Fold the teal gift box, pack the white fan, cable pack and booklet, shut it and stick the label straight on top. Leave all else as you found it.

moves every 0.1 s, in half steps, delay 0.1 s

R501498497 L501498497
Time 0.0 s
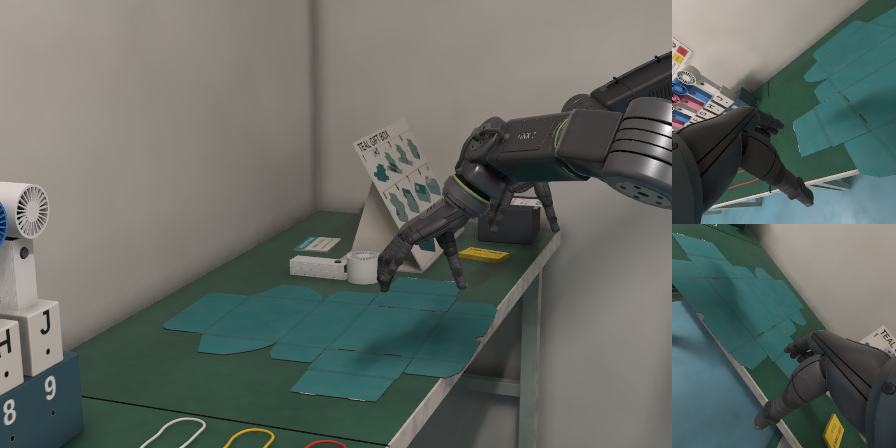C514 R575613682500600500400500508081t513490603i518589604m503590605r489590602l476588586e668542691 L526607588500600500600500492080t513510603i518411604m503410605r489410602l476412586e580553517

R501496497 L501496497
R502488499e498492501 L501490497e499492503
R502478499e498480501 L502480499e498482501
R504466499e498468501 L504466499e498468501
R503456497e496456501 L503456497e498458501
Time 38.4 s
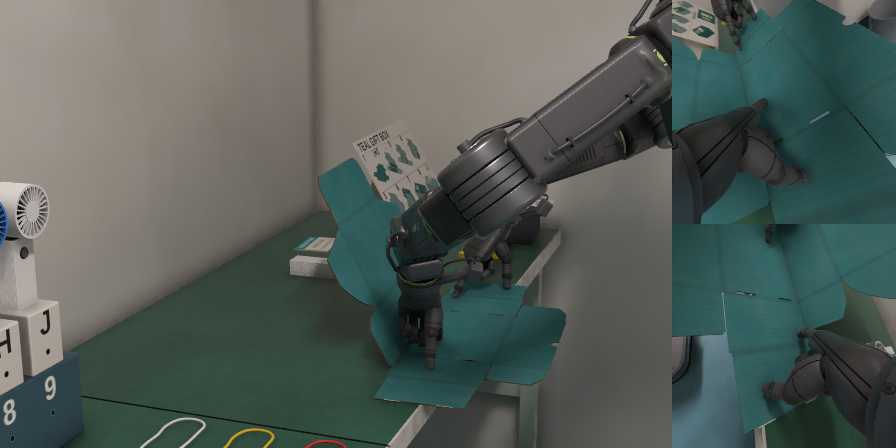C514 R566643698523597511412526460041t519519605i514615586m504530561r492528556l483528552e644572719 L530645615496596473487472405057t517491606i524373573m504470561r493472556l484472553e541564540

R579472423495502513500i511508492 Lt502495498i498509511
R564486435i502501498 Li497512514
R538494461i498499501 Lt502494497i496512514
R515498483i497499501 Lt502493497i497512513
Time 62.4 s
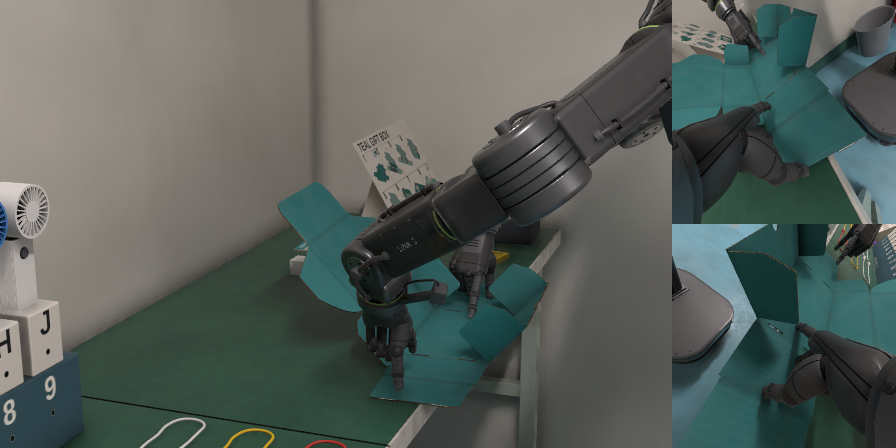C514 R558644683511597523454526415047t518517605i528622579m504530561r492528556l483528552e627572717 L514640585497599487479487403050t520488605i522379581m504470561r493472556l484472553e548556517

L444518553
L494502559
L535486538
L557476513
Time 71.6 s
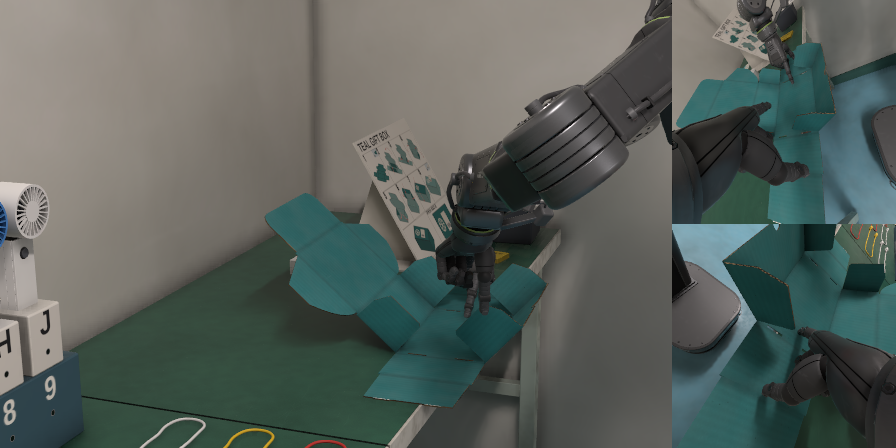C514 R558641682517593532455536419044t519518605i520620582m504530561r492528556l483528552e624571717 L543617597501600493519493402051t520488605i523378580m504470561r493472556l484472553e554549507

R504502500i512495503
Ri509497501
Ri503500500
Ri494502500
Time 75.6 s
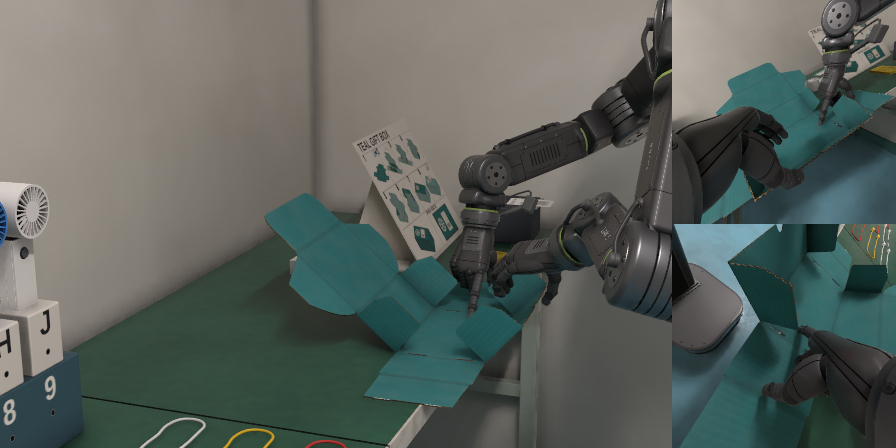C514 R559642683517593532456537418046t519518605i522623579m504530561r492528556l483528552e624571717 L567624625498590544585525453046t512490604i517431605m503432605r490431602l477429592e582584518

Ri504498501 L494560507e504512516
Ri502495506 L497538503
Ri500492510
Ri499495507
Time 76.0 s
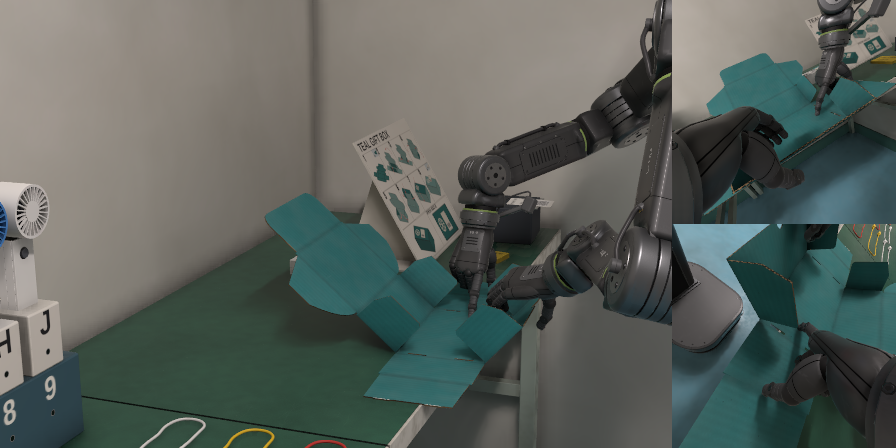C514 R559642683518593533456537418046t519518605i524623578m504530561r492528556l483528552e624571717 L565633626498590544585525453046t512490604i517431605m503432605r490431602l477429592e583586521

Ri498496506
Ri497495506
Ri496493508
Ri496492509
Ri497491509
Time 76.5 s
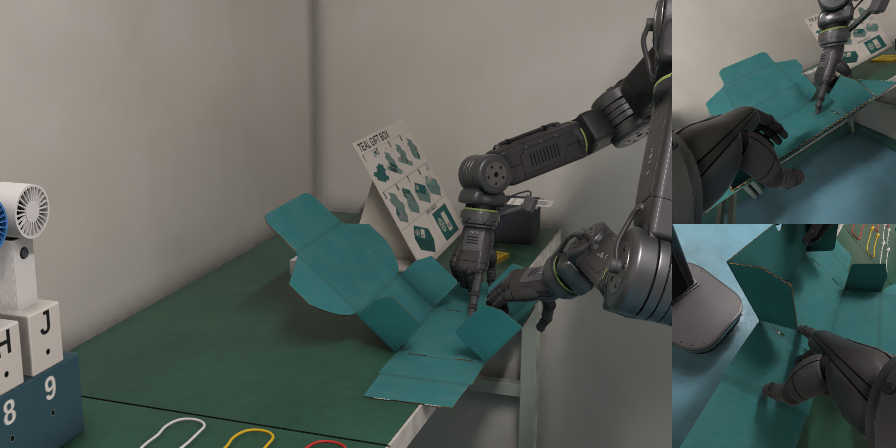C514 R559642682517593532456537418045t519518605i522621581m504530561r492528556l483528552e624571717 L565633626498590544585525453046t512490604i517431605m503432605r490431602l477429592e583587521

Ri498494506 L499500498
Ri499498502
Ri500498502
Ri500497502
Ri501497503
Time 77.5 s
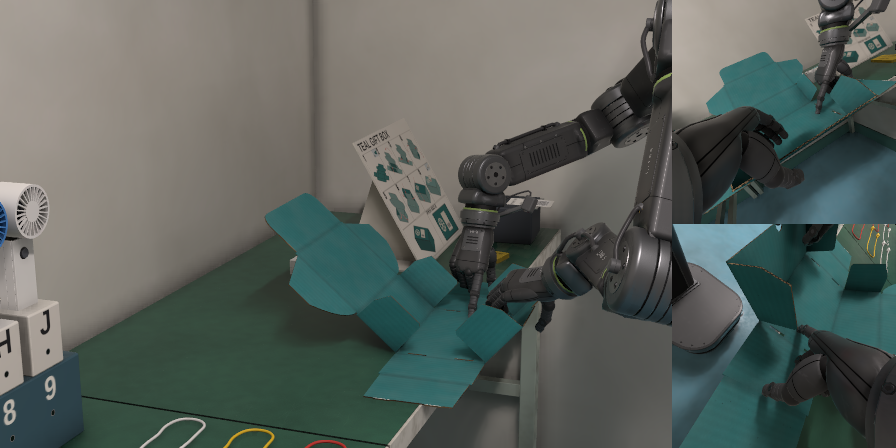C514 R559642682518593532456537418045t519518605i523621580m504530561r492528556l483528552e624571717 L565633626498590544585525453043t512488604i517432605m503433605r490432602l477431592e583586521

Ri499492509 L494496502497500497500t500496500i500504500m500505500r500505500l500505500
Ri499491509 L494494502t500496500i500504500m500505500r500505500l500505500
Ri499493507 L494494502498500496500t500496500i501504500m500505500r500505500l500505500
Ri499498502 L494494502498500496500t500496500i501504500m500505500r500506500l500505500
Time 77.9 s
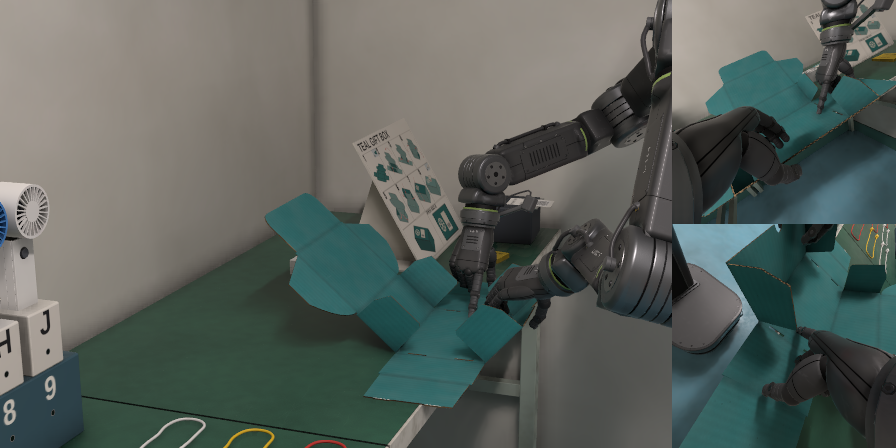C514 R559642682517593532456536418045t519518605i523620582m504530561r492528556l483528552e624571717 L564632626500590543585523453031t513483604i517438605m504440605r490439602l477437592e582586521

Ri499499501 L491494504498500494500t500496500i500504500m500505500r500506500l500505500
Ri498499501 L488494507494500491500t500496500i500504500m500505500r500506500l500505500
Ri498498501 L483494507494500490500t500496500i500504500m500505500r500506500l500505500
Ri499497502 L483492507493500488500t500496500i500504500m500505500r500506500l500505500
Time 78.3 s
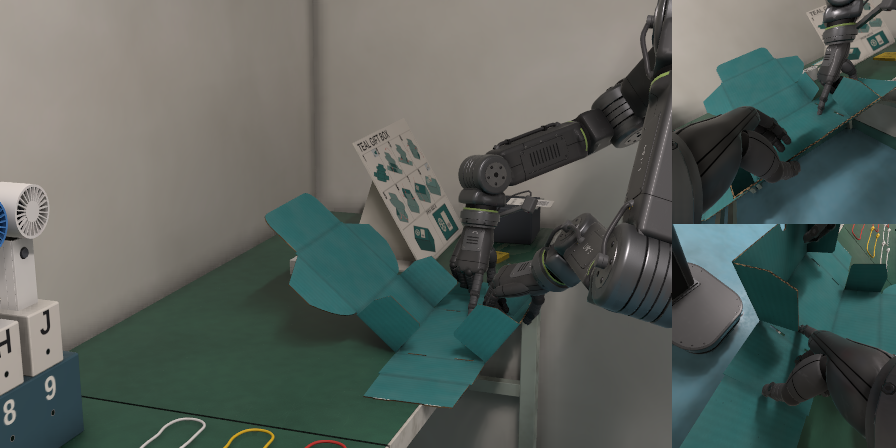C514 R559642683518593532456537418046t519518605i522622579m504530561r492528556l483528552e624571717 L563632627503591541586519453021t513479605i518443605m504446605r490446602l477443592e580586522

Ri499495505 L483492505493500488500t500496500i500504500m500505500r500506500l500505500
Ri499493508 L483492507493500488500t500495500i500504500m500505500r500506500l500505500
Ri500496507 L483494507493500488500t500495500i500504500m500505500r500506500l500505500
L485496506494500490500t500495500i500504500m500505500r500505499l500505500
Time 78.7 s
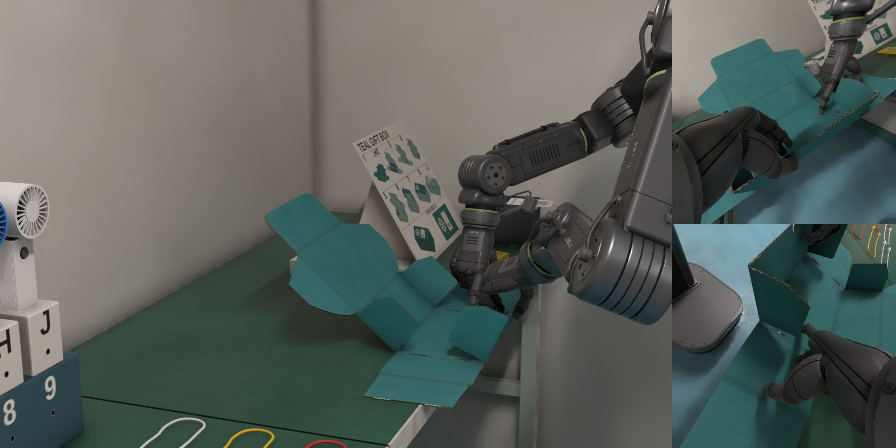C514 R559642682518593532456537418045t519518605i522621579m504530561r492528556l483528552e624571717 L560631628509592538587511452011t513474605i518448605m504452605r490454603l477450592e576586524

Ri500495506 L485496506494500490500t500501500i500504500m500505500l500506500
Ri500493508 L485496506494500491500t500502500i500504501m500504500r500502500
Ri500491509 L487498505496500491500i500504501
Ri499492508 L489498505497500493500i500506500
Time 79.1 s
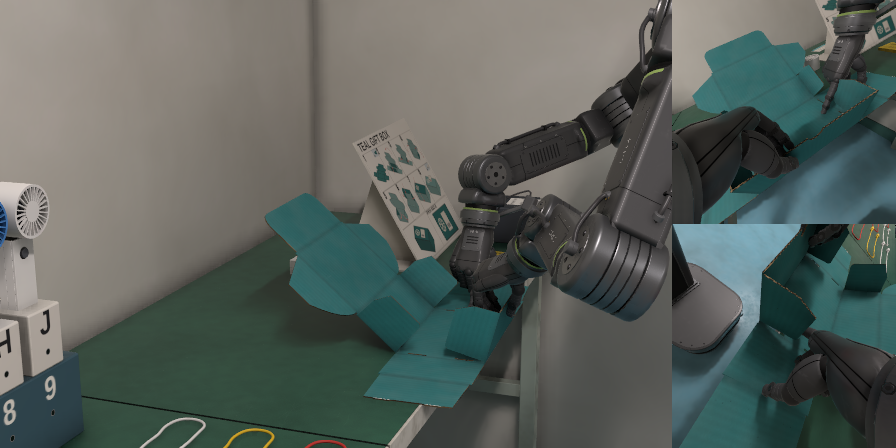C514 R559642683517593532456537418045t519518605i523621581m504530561r492528556l483528552e624571717 L558630629514593535588505452007t513474605i518452606m504458606r490458602l476456592e572585526

Ri499495505 L493500503497500493500t500492498i500504498m500502499r500504500l500504500
L494498502t502478492i499509495m500505497
Ri499495504 L496498502t504466484i499514492m501508495
Ri499495505 Lt506463477i499516490m501510494
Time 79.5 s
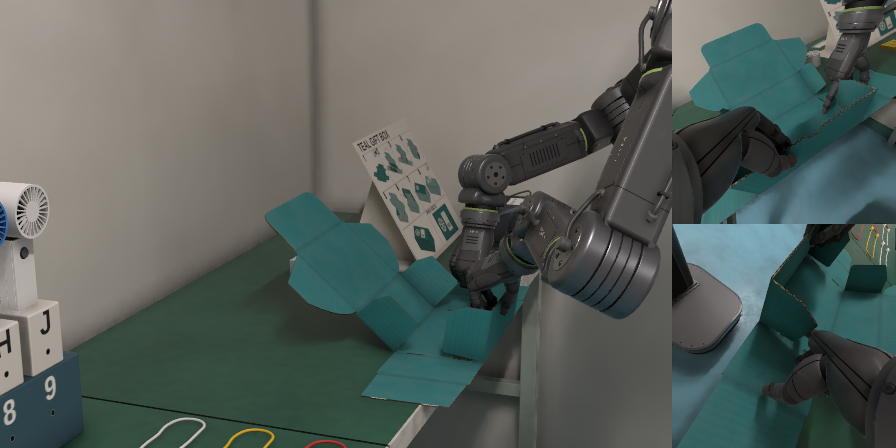C514 R559642682518593532456536418045t519518605i523621581m504530561r492528556l483528552e624571717 L556630629518593533588501452000t513469604i517459604m503460605r490461603l476460592e570585527

Ri499494506 Lt505465478r501507496
Ri499494507 Lt505465478i500517490m499512493
Ri499493508
Ri499494507
Ri499494507 L500500500i499516491r503506497
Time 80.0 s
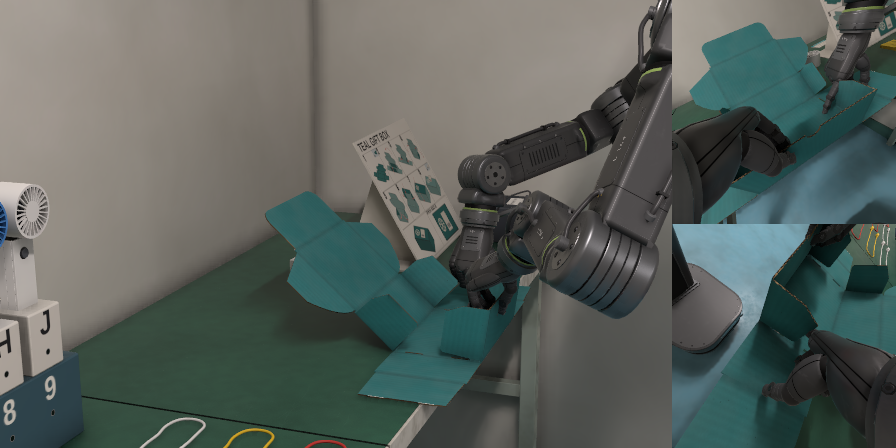C514 R559642682518593532456537418045t519518605i522621581m504530561r492528556l483528552e624571717 L556630629518593533588501452000t513468604i517460603m504460604r488462602l476460592e569584527

Ri499494507 L498500501499500498500
Ri499493508 L494500502497502499500
L493498503497504497500
R504504505502500499500i500495505 L493498503
R506498521493504505500i501500499 L493498503
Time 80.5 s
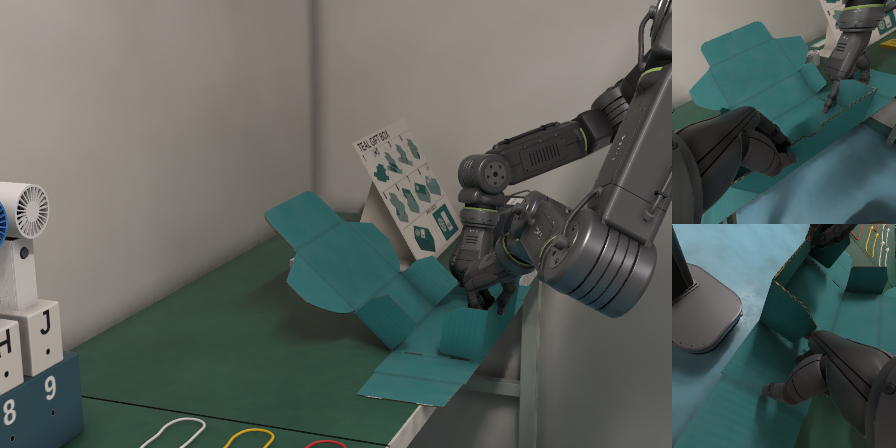C514 R559642682518593532456536418045t519518605i522620582m504530561r492528556l483528552e624571717 L556630629519593532587500451000t513468604i517460603m504460604r489461602l476460592e569584527

R510492541485506510500i502504495 L496498502499502498500
R518484570479506513500i501502496
R527478593479502513500i500500499
R534472611481496512500i499499501 L502500499
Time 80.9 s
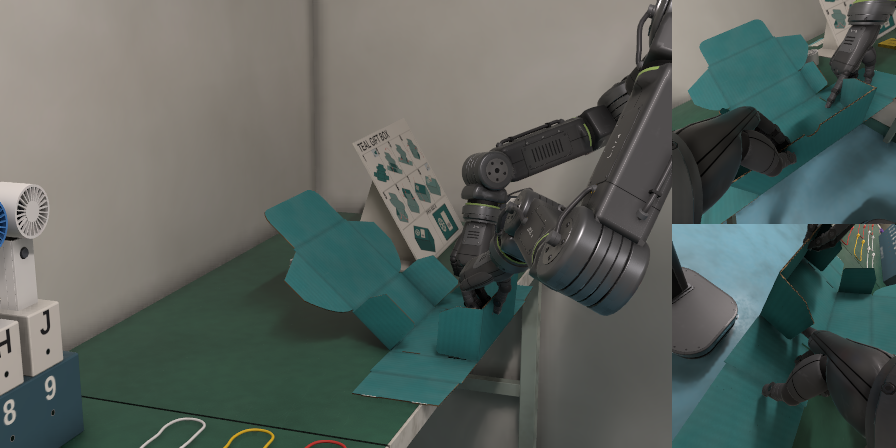C514 R560641688515596525452529417046t519518605i524624578m504530561r492528556l483528552e629569720 L554630630520593532586499449000t513468603i517459604m504460605r489461602l476460592e567583528

R539466616485494510500
R537460608488492507500 L503502497502500504500
R532456590491490506500i500502497 L507504495504500509500
R522464564495490504500 L512508493508500519500
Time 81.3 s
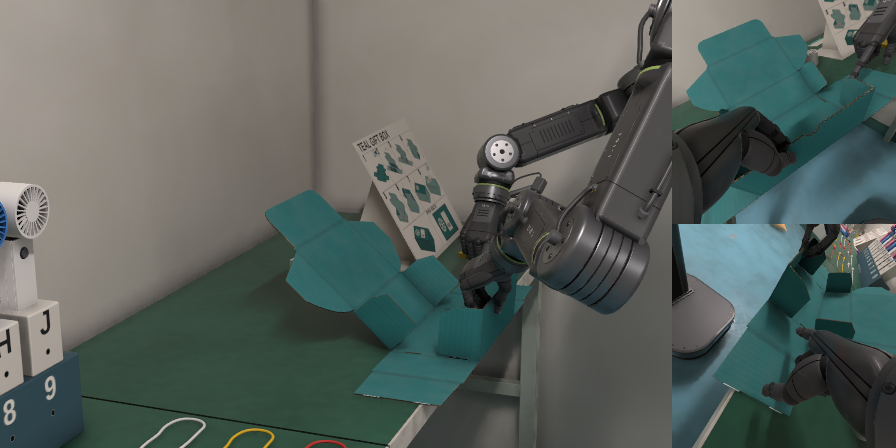C514 R565636705509598516453518413045t519518605i522620582m504530561r492528556l483528552e638562725 L555630630520593532586499449000t513468603i517459604m504460605r490461602l476460592e567583528

R510472541496490502500 L516510491511498526500
R503482523498492501500 L520514490513498531500e547514483
R499484518500492500500 L521516489514498533500r502507496
R497486514502492499500 L521518489514500533500
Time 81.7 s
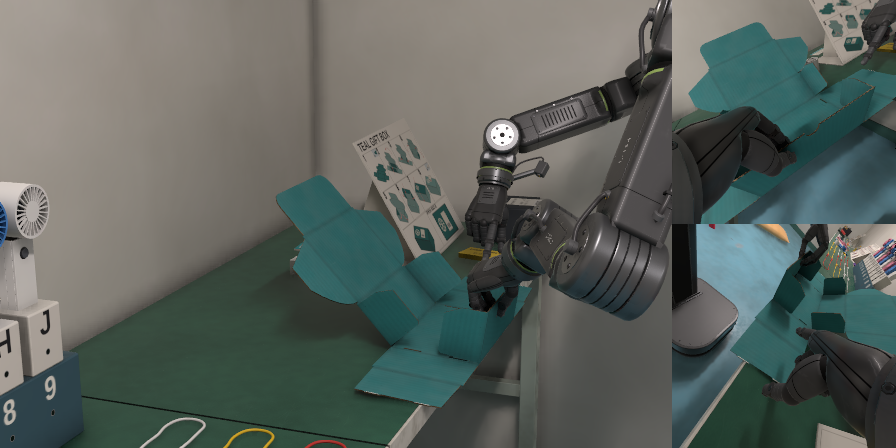C514 R567631714506599513458515411044t519518605i522620582m504530561r492528556l483528552e641559727 L556631629509593536586512450000t514468603i517459604m504460605r490462602l476460592e573585525

R498484512 L521518489514500533500
R504484505 L520520490514500535500r501506496
R508482499500498500500 L520520490514500535500
R511480495 L519522492514500535500
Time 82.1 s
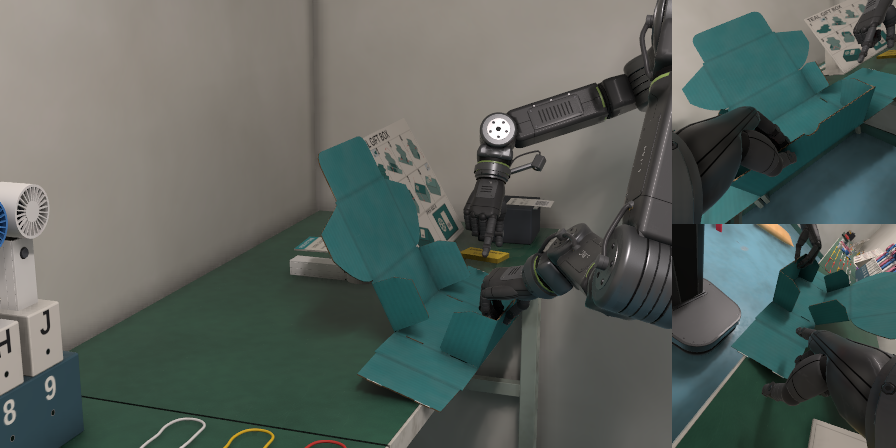C514 R567629716506599514461515409044t519518605i522620582m504530561r492528556l483528552e640558728 L558634628492590543582531451000t514468603i517459604m504460605r491462602l476460592e582587523

R512480493 L518522491514500533500t504466479r500505497
R512480493 L518524491514500533500e549514504
R512482493 L516522491513500531500
L513516495509500522500
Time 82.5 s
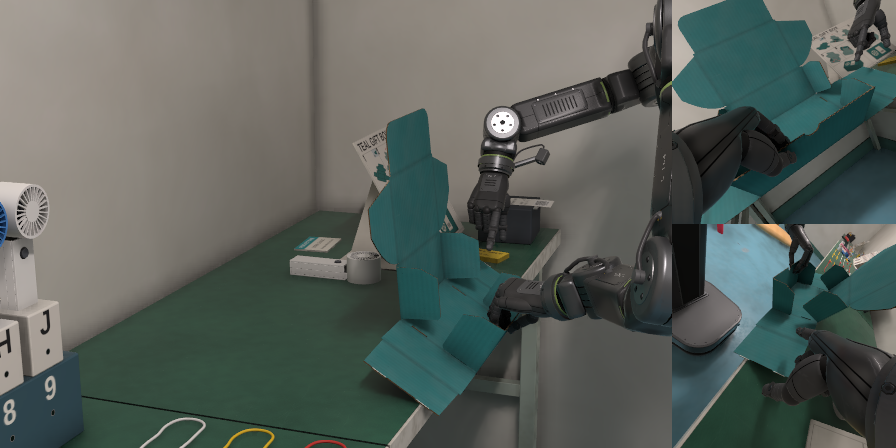C514 R569626715506599514461515409045t519518605i522620582m504530561r492528556l483528552e642556729 L560637627475583550574549454000t514468603i517459604m504460605r490461602l476460592e591589522

L507510497505500513500
hold
hold
hold
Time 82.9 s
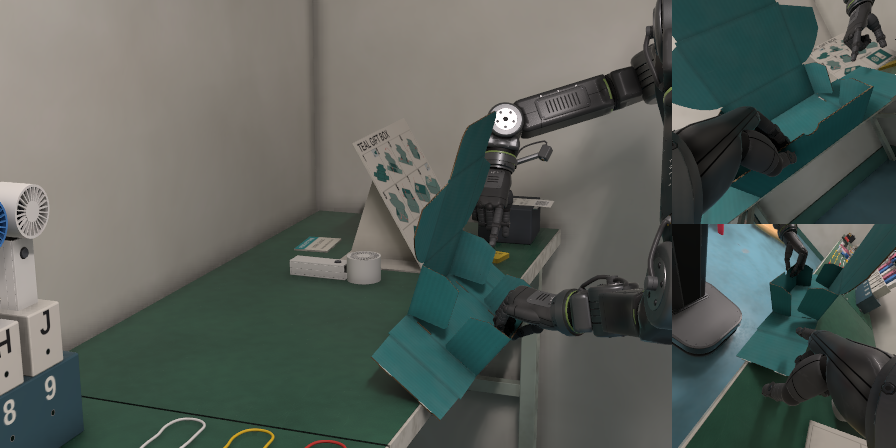C514 R570625715506599514461515409045t519518605i522620582m504530561r492528556l483528552e643555729 L562638627467578553569558456000t514468603i517459604m504460604r490462602l476460592e594590523

hold
hold
R465482504500496500500
R429470505500490500500
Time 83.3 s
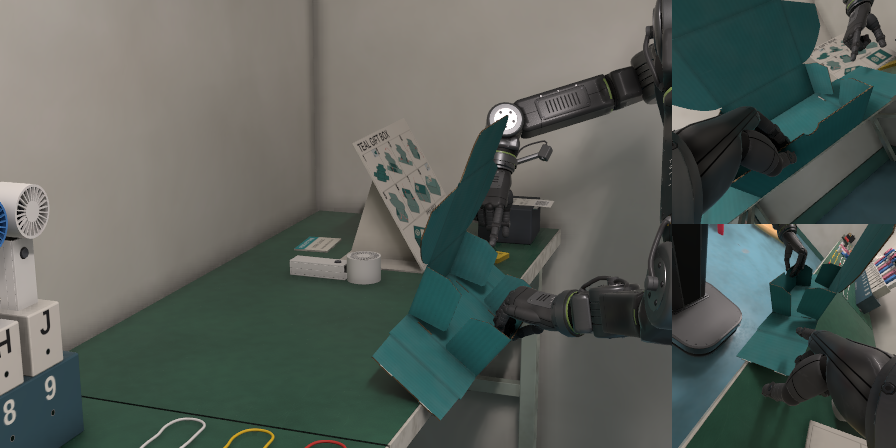C514 R570625715506599514461515409045t519518605i522621582m504530561r492528556l483528552e643555729 L562639627467578553569558456000t514468603i517459604m504460605r490462602l476460592e594590523

R407462495500488500500
R405466474502490499500e410508485 Lt503466479m500512492
R419476440e421500487
R435486410502496499500e436502485
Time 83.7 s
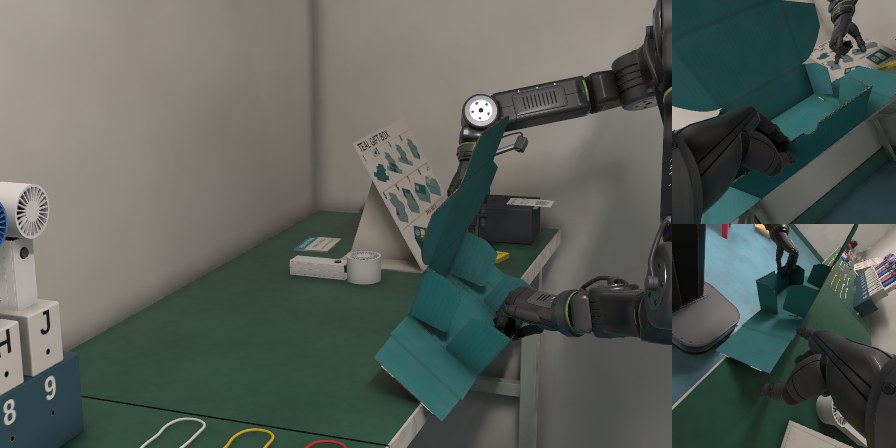C514 R557620715506599514466515407045t519518605i522621581m504530561r492528556l483528552e632558727 L562639627467578553569558456000t514468603i517459604m504460604r490462602l476460592e594590523

R447494390
R455498384
R476500398i500501498
R499502418
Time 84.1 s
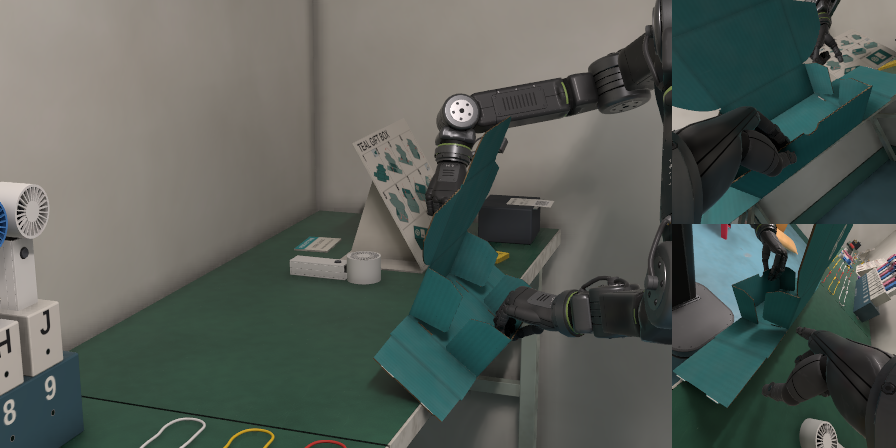C514 R548619699506599515468516407045t519518605i522621581m504530561r492528556l483528552e622559724 L562639627467578553569558456000t514468603i517459604m504460604r490462602l476460592e594590523

R522506443
R534508462
R540512475
R534512484i501504494
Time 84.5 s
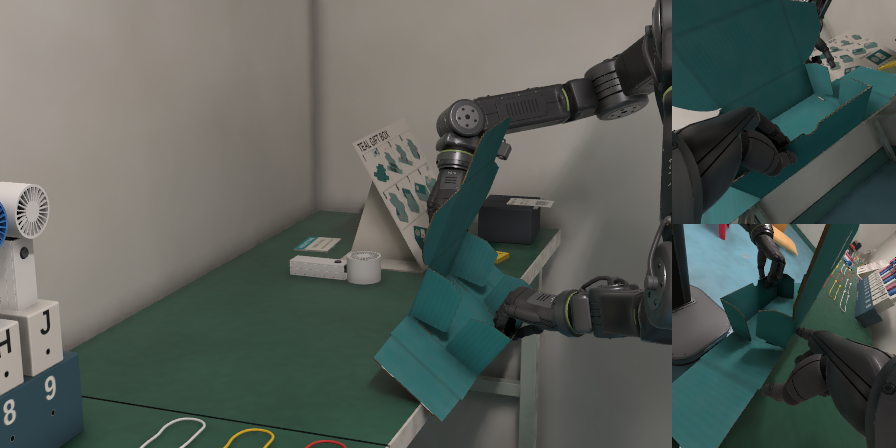C514 R549620689506599515468516407044t519518605i522620582m504530561r492528556l483528552e622561723 L562639627467578553569558456000t514468603i517459604m504460604r490462602l476460592e594590523

R519504503
R506494530i501505493
R508488568i502505493
R520488598i501502497
